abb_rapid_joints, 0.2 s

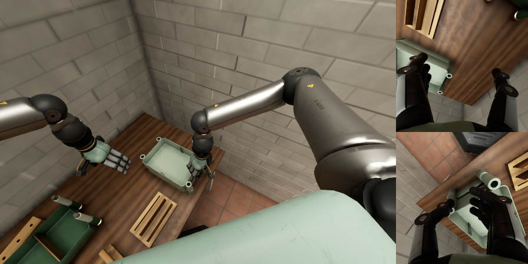R joints 84 30 -112 113 -68 -15 69, 411 -118 162, 1 1 -100, -22 98 1, 29, tips 0 -24 145, 23 23 147, 0 23 147, -23 22 146. L joints 97 47 -110 107 -72 2 35, 494 246 254, -2 -5 -100, 39 92 -5, 125, tips 0 71 145, 23 -72 147, 0 -72 147, -23 -72 147. Torso joints 810. Base. Camera 127 -20 830, 59 -17 -79, -28 -96 0
T_ROB_R: MoveAbsJ [83.7,29.6,-112.1,113.1,-68.0,-15.4,69.0], vmax, fine, tool0;
T_ROB_R: g_MoveTo 29.1;
T_ROB_R: Set_thumb [0.0,-24.0,144.9];
T_ROB_R: Set_index [23.0,22.7,146.6];
T_ROB_R: Set_middle [0.0,22.8,146.6];
T_ROB_R: Set_ring [-23.0,22.3,146.2];
T_ROB_L: MoveAbsJ [96.7,47.3,-110.4,106.8,-72.2,2.1,35.4], vmax, fine, tool0;
T_ROB_L: g_MoveTo 125.1;
T_ROB_L: Set_thumb [0.0,71.0,145.4];
T_ROB_L: Set_index [23.0,-72.2,146.8];
T_ROB_L: Set_middle [0.0,-71.7,147.2];
T_ROB_L: Set_ring [-23.0,-72.4,146.7];
Set_torso [810.0];
Set_base [0.0,0.0,0.0];

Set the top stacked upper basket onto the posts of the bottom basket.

T_ROB_R: MoveAbsJ [82.6,29.0,-110.7,112.0,-69.1,-15.6,78.4], vmax, fine, tool0;
T_ROB_R: g_MoveTo 31.2;
T_ROB_R: Set_thumb [0.0,-25.3,144.9];
T_ROB_R: Set_index [23.0,23.8,146.6];
T_ROB_R: Set_middle [0.0,23.9,146.6];
T_ROB_R: Set_ring [-23.0,23.5,146.2];
T_ROB_L: MoveAbsJ [94.6,41.1,-110.4,101.4,-71.0,1.5,32.9], vmax, fine, tool0;
T_ROB_L: g_MoveTo 106.6;
T_ROB_L: Set_thumb [0.0,60.5,145.3];
T_ROB_L: Set_index [23.0,-62.0,146.7];
T_ROB_L: Set_middle [0.0,-62.0,146.7];
T_ROB_L: Set_ring [-23.0,-62.1,146.7];
Set_base [-0.2,0.2,0.0];
